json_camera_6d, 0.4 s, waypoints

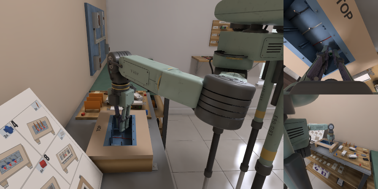R -78 117 694, -2 93 36, -83 -22 51, 13. Base. Camera 405, 2 -93 -37
{"arm": {"position": [-0.078, 0.117, 0.694], "rotation": [-0.550, 0.293, -0.782, -0.835, -0.217, 0.506], "gripper": 0.013}, "base": [0.000, 0.000, 0.000]}

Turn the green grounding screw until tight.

{"arm": {"position": [-0.072, 0.117, 0.694], "rotation": [0.416, 0.346, -0.841, -0.909, 0.131, -0.396], "gripper": 0.013}, "base": [0.000, 0.000, 0.000]}
